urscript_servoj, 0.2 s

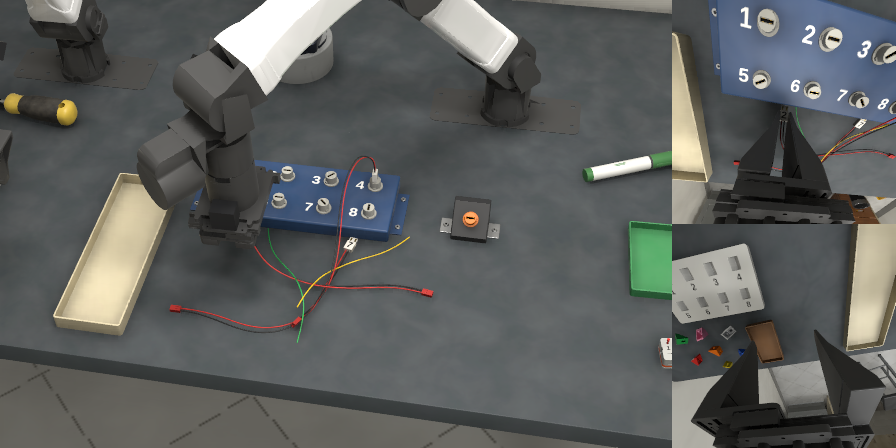R joints 1 25 75 80 90 2, 396 -295 116, -1 0 -100, 1 100 0, 75. L joints 40 41 70 72 88 41, 340 18 33, -6 1 -100, -1 100 1, 11. Camera 1236 325 1000, -67 -15 -72, -19 98 -3
servoj([0.0145, 0.4372, 1.3137, 1.4037, 1.5752, 0.0274]) # right
rq_move(0) # right
servoj([0.7035, 0.7103, 1.2253, 1.2598, 1.5412, 0.7099]) # left
rq_move(219) # left

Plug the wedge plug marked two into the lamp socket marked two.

servoj([0.7140, 0.6832, 1.2533, 1.2404, 1.5692, 0.7188]) # left
rq_move(255) # left
